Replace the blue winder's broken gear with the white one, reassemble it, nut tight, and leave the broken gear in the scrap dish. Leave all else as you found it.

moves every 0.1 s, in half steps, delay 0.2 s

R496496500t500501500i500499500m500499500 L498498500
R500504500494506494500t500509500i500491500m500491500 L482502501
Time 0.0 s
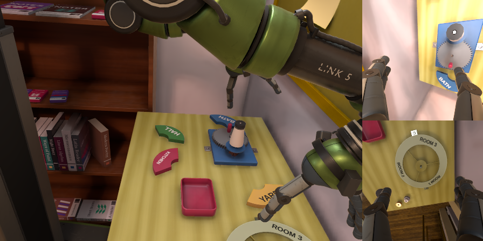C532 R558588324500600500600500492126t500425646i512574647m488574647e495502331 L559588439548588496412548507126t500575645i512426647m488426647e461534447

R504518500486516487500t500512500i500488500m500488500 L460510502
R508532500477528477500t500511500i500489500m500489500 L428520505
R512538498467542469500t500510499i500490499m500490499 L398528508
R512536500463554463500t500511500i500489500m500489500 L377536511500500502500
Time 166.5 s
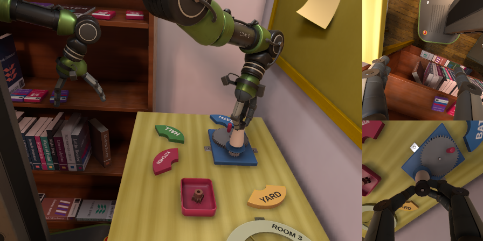C532 R549602422502600500567499575020t500479644i512517645m488516645e497513385 L419607451509600503405510470126t500575645i512426647m488426647e354517430

R496494500500584502500
R496496500500574502500
R498496500500570500500
R498494500502568500500
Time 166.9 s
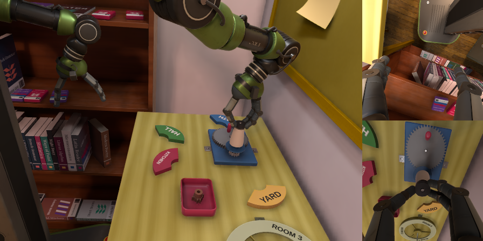C532 R549602422500600500598500521020t500479644i512517645m488516645e499514380 L419607451509600503405510470126t500575645i512426647m488426647e354517430

R498496500502568500500
R498494500502568500500
R498496500500568500500
R498496500500568500500
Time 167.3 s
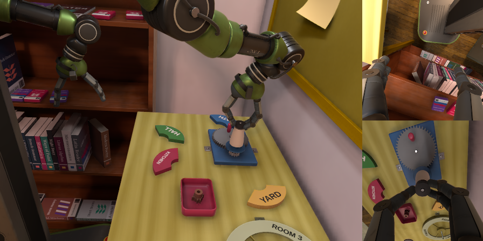C532 R549602422500600500599499483020t500479644i512518645m488516645e496518375 L419607451509600503405510470126t500575645i512426647m488426647e354517430

R498494500502558500500
R498494500502544500500
R498496500502534500500
R498494500500528500500
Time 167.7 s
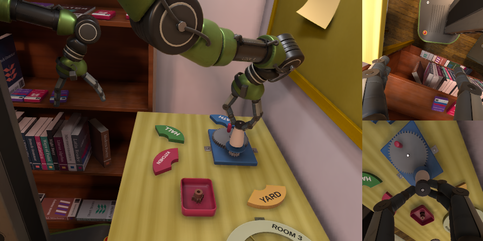C532 R549602422500600499587499450020t500479644i512517645m488516645e492523371 L419607451509600503405510470126t500575645i512426647m488426647e354517430

R498494500500526500500
R498498500500496500500
hold
hold
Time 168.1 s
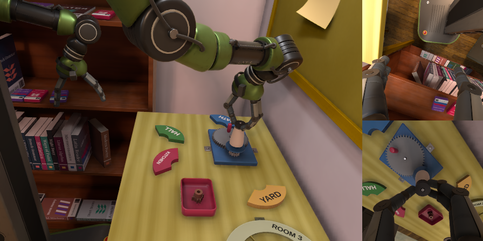C532 R549602422500600499577499437020t500479644i512518645m488516645e489525369 L419607451509600503405510470126t500575645i512426647m488426647e354517430

hold
hold
Rt500522491i500482493m500484493
Rt500507498i500494498m500495498
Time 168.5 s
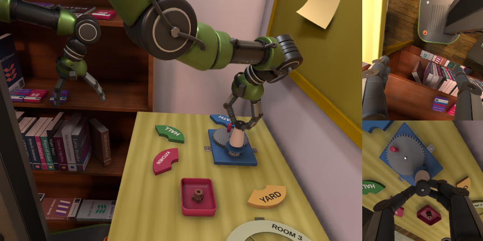C532 R549602422501600499580499441020t500479644i512518645m488516645e490524369 L419607451509600503405510470126t500575645i512426647m488426647e354517430

Rt500499500i500501500m500501500
R498494498t500498500i500502500m500502500
R498476498t500497500i500503500m500503500
R496452498t500496500i500505500m500504500
R488422492t500486500i500514500m500516500
R477402483500502500500t500478501i500522501m500523501
